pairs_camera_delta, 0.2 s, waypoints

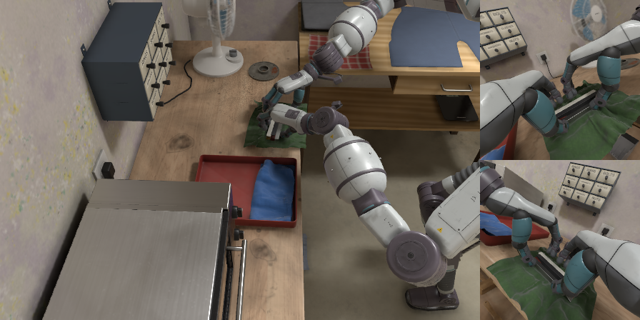R 136 -158 1489, -30 83 46, -89 -8 -44, 44, tips 21 26 153, 30 90 155, 6 91 155. L 120 -107 1444, -24 35 91, 85 53 2, 44, tips 21 -26 153, 30 -90 154, 6 -90 154. Base. Camera 1855, -4 -67 -74

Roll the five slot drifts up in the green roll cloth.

R: position x=-2 y=+0 z=+0 thumb thumb_x=+0 thumb_y=+0 thumb_z=+0 middle middle_x=+0 middle_y=+0 middle_z=+0 | L: position x=+0 y=+0 z=+0 grip=+1 thumb thumb_x=+0 thumb_y=+0 thumb_z=+0 index index_x=+0 index_y=+0 index_z=+0 middle middle_x=+0 middle_y=+0 middle_z=+0 | base forward=+0 left=+0 turn_left=+0.0
